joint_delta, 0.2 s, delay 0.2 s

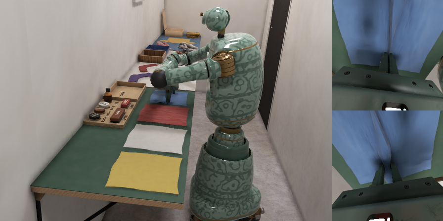R joints 68 45 -69 133 114 -128 40, 374 -166 13, 0 0 -100, 100 -5 0, 20. L joints 88 13 -91 113 112 -112 43, 380 -3 13, 0 0 -100, -100 6 0, 2. Torso joints 223. Base. Camera 220 1847 674, 8 -93 -36, -99 -11 6

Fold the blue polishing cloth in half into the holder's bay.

R496501501500495502497495 L497500498498498501497499 B500500500
